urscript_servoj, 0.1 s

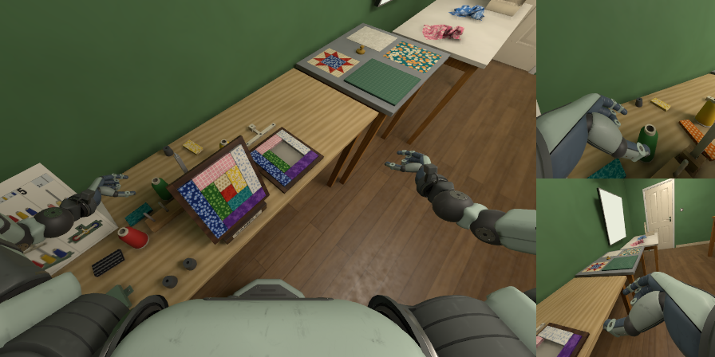R joints 149 65 -25 120 -38 29 -11, 499 -379 256, 68 57 -46, 65 -76 0, 34, tips 13 7 105, 13 71 106, 5 36 62, -8 34 55. L joints 123 50 -37 100 -63 15 -5, 451 447 179, 46 -61 -65, -80 -60 1, 40, tips 12 -3 105, 13 -75 105, 6 -36 62, -9 -34 55. Torso joints 811. Base. Head 0 58. Camera 122 0 750, 53 0 -85, 0 -100 0
servoj([2.6070, 1.1333, -0.4323, 2.0984, -0.6675, 0.5026, -0.1905]) # right
rq_move(149) # right
set_thumb([0.013, 0.007, 0.105]) # right
set_index([0.013, 0.071, 0.106]) # right
set_middle([0.005, 0.036, 0.062]) # right
set_ring([-0.008, 0.034, 0.055]) # right
servoj([2.1391, 0.8798, -0.6380, 1.7508, -1.1043, 0.2652, -0.0855]) # left
rq_move(127) # left
set_thumb([0.012, -0.003, 0.105]) # left
set_index([0.013, -0.075, 0.105]) # left
set_middle([0.006, -0.036, 0.062]) # left
set_ring([-0.009, -0.034, 0.055]) # left
set_torso([0.811])
set_base([0.000, 0.000, 0.0000])
set_head([0.0012, 1.0138])

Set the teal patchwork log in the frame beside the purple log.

servoj([2.6055, 1.1342, -0.4303, 2.0969, -0.6668, 0.5022, -0.1901]) # right
rq_move(151) # right
set_thumb([0.013, 0.008, 0.105]) # right
set_middle([0.005, 0.036, 0.063]) # right
servoj([1.9873, 0.9356, -0.5496, 1.6127, -1.0841, 0.2167, -0.1318]) # left
set_base([0.000, 0.000, 0.0002])
set_head([-0.0003, 1.0117])
